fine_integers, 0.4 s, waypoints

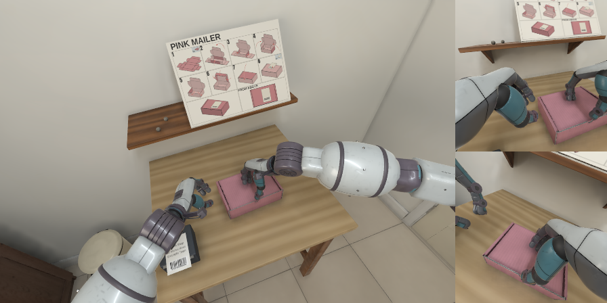R 833 -50 876, -10 23 -97, 99 10 -8, 64, tips 22 16 153, 29 100 155, 6 100 154. L 830 123 928, 19 -49 -85, -98 -1 -21, 24, tips 21 -36 153, 30 -80 154, 6 -80 154. Base. Camera 410 122 1551, 68 -16 -71, -33 -94 -11
83274,-5033,87612,-19634,-21429,-1478,6350,2160,1605,15334,2942,10020,15450,559,9969,15433,82971,12348,92762,19578,-20448,7492,2402,2126,-3577,15308,2993,-8000,15426,584,-8038,15431,0,0,0

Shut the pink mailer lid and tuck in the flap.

83733,-6489,91874,-18999,-22061,-1443,3872,2169,3008,15339,2939,8635,15454,551,8625,15428,78138,18612,93964,21845,-22483,8708,2421,2153,-3579,15281,2990,-8007,15424,587,-8046,15428,18,-4,2
